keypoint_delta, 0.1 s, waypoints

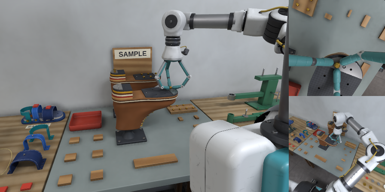R 112 292 749, 0 100 0, 10 0 -99, 16, tips 0 -14 167, 13 7 167, -13 7 167. Base. Camera 485, 0 38 93, 100 0 0

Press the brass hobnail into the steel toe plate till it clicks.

R500491500501500496500500505t500502501i498499500m502499500 B500501500
